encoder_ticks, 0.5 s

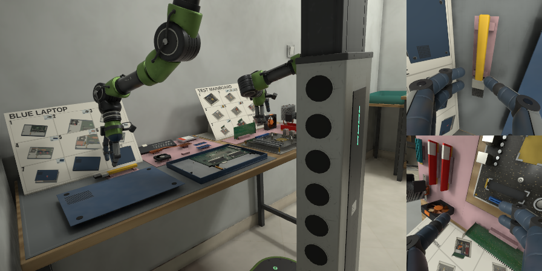R joints -19 -23 94 -68 -93 -73, 292 -329 114, 3 -51 -86, -18 84 -50, 74, tips 0 -46 145, 12 45 147, -12 45 147. L joints 14 16 57 -15 -94 -22, 525 358 63, 29 5 -96, -94 21 -27, 28, tips 0 23 146, 12 -22 147, -12 -22 147. Torso joints 840. Base. Camera -352 770 343, 68 -69 -24, -73 -68 -9
1835,1789,3118,1273,993,1217,74,0,-46,145,12,45,147,-12,45,147,2207,2234,2702,1876,983,1798,28,0,23,146,12,-22,147,-12,-22,147,840,0,0,2048

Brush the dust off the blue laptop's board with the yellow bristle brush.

1835,1788,3119,1273,993,1217,74,0,-47,145,12,45,147,-12,45,147,2209,2295,2522,1880,1091,1834,29,0,23,146,12,-23,147,-12,-23,147,840,0,0,2048
